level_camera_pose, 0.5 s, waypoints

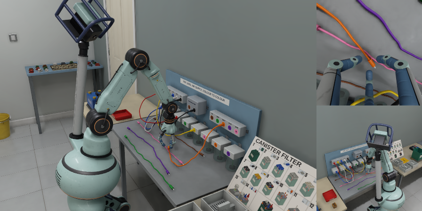R 65 830 1451, 0 100 1, -49 -1 87, 40, tips 0 -28 146, 24 14 147, -24 14 147. Base. Camera 871, 0 37 93, 100 0 0
R516707613500600501451499587040t500500500i500500500m500500500 B500500500

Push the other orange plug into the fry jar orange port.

R518710614499600502452498588040m499500500
